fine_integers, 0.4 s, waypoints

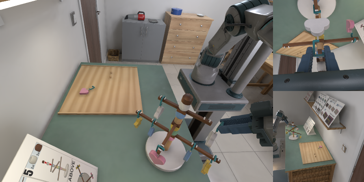R 296 507 295, 49 -41 -76, 65 76 1, 22. Base. Camera 587 721 597, -10 -76 -64, -99 6 8
29592,50730,29474,8529,23118,-3032,2212,0,0,0

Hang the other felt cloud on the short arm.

31912,48893,29575,8495,23038,-3081,13,2,-1,6
